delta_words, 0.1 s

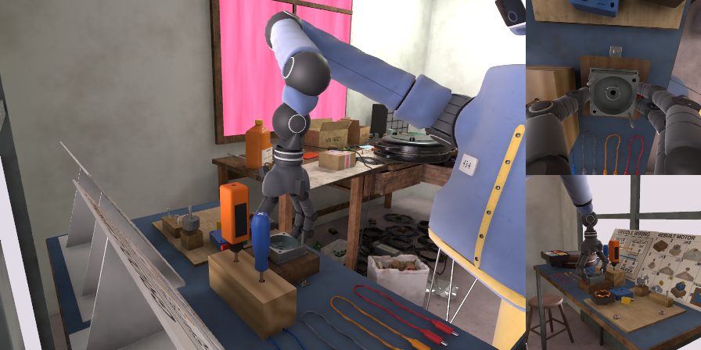R 42 331 670, -6 100 1, 81 4 59, 72, tips 0 -48 176, 15 46 178, -15 46 178. Base. Camera 401, 0 26 97, 100 0 0

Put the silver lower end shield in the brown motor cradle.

R left 1 down 1 tipright 1 close 15t500522496i500483497m500483497 B500500500
